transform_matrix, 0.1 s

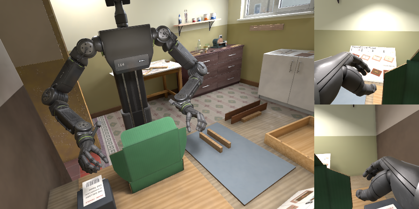R 550 -259 1023, 65 54 -54, 76 -48 43, 32, tips 13 15 105, 17 59 106, 3 60 105, -11 61 103, -23 63 92. L 536 128 1023, 68 -49 -55, -73 -53 -43, 30, tips 12 -18 105, 18 -59 105, 3 -61 105, -11 -61 102, -23 -62 92. Base. Camera 1050 -178 1442, -86 27 -43, 35 93 -13
right matrix: 0.029 0.764 0.645 0.550 0.687 -0.484 0.542 -0.259 0.726 0.428 -0.539 1.023; gripper: 0.032; thumb: 0.013 0.015 0.105; index: 0.017 0.059 0.106; middle: 0.003 0.060 0.105; ring: -0.011 0.061 0.103; little: -0.023 0.063 0.092
left matrix: 0.077 -0.733 0.676 0.536 -0.691 -0.528 -0.494 0.128 0.719 -0.429 -0.547 1.023; gripper: 0.030; thumb: 0.012 -0.018 0.105; index: 0.018 -0.059 0.105; middle: 0.003 -0.061 0.105; ring: -0.011 -0.061 0.102; little: -0.023 -0.062 0.092
base: 0.000 0.000 0.000

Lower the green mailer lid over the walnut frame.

right matrix: -0.082 0.789 0.608 0.560 0.810 -0.303 0.502 -0.261 0.581 0.534 -0.615 1.023; gripper: 0.028; thumb: 0.013 0.018 0.105; index: 0.017 0.059 0.105; middle: 0.003 0.059 0.105; ring: -0.011 0.060 0.103; little: -0.023 0.062 0.092
left matrix: -0.028 -0.769 0.639 0.546 -0.817 -0.351 -0.458 0.130 0.576 -0.535 -0.618 1.023; gripper: 0.026; thumb: 0.012 -0.019 0.105; index: 0.018 -0.058 0.105; middle: 0.003 -0.060 0.105; ring: -0.011 -0.060 0.102; little: -0.023 -0.061 0.092
